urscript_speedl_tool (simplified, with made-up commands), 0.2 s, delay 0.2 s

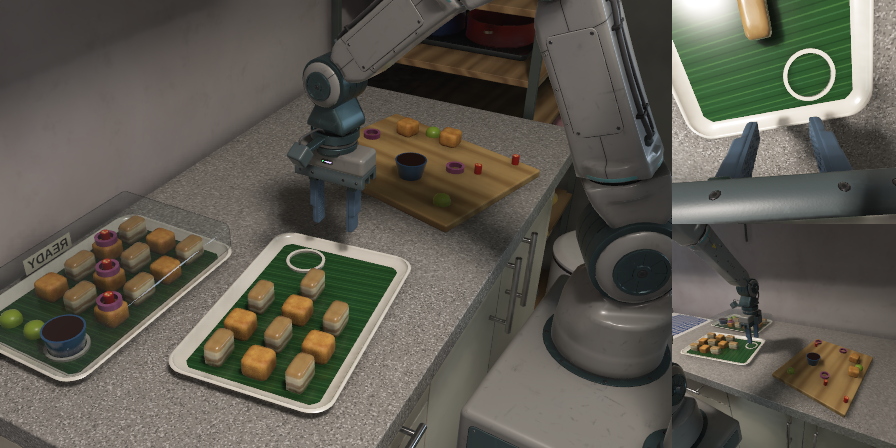R -1 605 977, 0 100 1, -88 0 48, 46. Camera 682, 0 53 85, 100 0 0

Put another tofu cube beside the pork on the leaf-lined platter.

speedl(in_tool([-0.231, 0.046, 0.004, 0.00, 0.03, 0.17]), a=5)
rq_move(148)
